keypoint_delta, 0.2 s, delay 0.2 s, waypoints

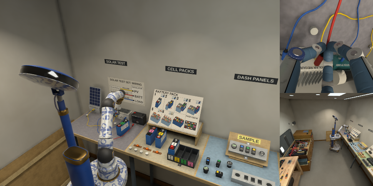R -297 984 1582, -36 92 14, -77 -38 51, 0, tips 0 -9 147, 9 5 148, -2 5 146. Base. Camera 1114, -2 44 90, 100 6 0

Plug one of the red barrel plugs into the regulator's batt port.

R479449445496498503503502498t500512494i484492490m509491493 B500500500
